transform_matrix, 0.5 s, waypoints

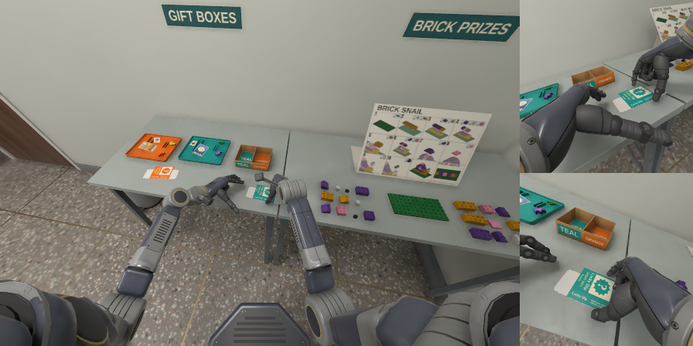R 559 -42 17, 8 33 -94, 97 -26 -1, 52, tips 15 1 125, 15 92 125, 6 43 74, -10 40 66, -21 39 60. L 545 99 23, 8 -56 -82, -89 32 -31, 96, tips 87 22 93, 21 -106 124, 4 -106 125, -9 -38 59, -21 -38 54. Base. Head 0 49. Camera 111 1 650, 66 0 -75, 0 -100 0
right matrix: 0.243 0.967 0.081 0.559 0.910 -0.256 0.327 -0.042 0.337 -0.005 -0.942 0.017; gripper: 0.052; thumb: 0.015 0.001 0.125; index: 0.015 0.092 0.125; middle: 0.006 0.043 0.074; ring: -0.010 0.040 0.066; little: -0.021 0.039 0.060
left matrix: -0.440 -0.894 0.081 0.545 -0.762 0.324 -0.561 0.099 0.476 -0.308 -0.824 0.023; gripper: 0.096; thumb: 0.087 0.022 0.093; index: 0.021 -0.106 0.124; middle: 0.004 -0.106 0.125; ring: -0.009 -0.038 0.059; little: -0.021 -0.038 0.054
base: 0.000 0.000 0.000
head: 0.001 0.849

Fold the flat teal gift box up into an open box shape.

right matrix: 0.244 0.966 0.081 0.559 0.909 -0.257 0.327 -0.042 0.337 -0.006 -0.942 0.013; gripper: 0.039; thumb: 0.015 0.011 0.125; index: 0.016 0.082 0.125; middle: 0.006 0.044 0.075; ring: -0.010 0.040 0.067; little: -0.021 0.039 0.059
left matrix: -0.440 -0.895 0.081 0.545 -0.762 0.324 -0.561 0.099 0.476 -0.308 -0.824 0.022; thumb: 0.087 0.024 0.092; ring: -0.010 -0.038 0.059; little: -0.020 -0.038 0.055
head: 0.003 0.849
